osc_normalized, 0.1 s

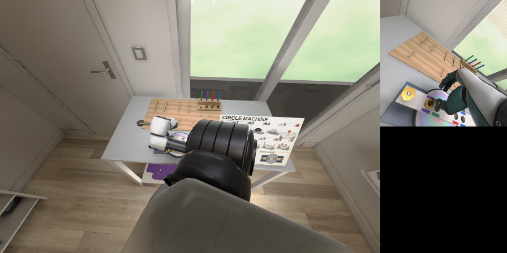R 300 -412 935, 0 0 -100, 25 -97 0, 25, tips 14 27 124, 24 67 125, 6 66 126, -10 43 56, -22 42 51. Base. Head -67 53. Camera 18 -70 1549, 23 -55 -80, -92 -39 0

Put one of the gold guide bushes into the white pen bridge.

[-0.017, -0.153, -0.005, 0.002, -0.002, -0.096, 0.21, 0.000, 0.000, 0.000, 0.000, 0.000, 0.000, 0.000, 0.000, 0.000, 0.000, -0.002, 0.012, -0.003, 0.002, 0.008, 0.000, 0.000, 0.000, 0.000, 0.000]
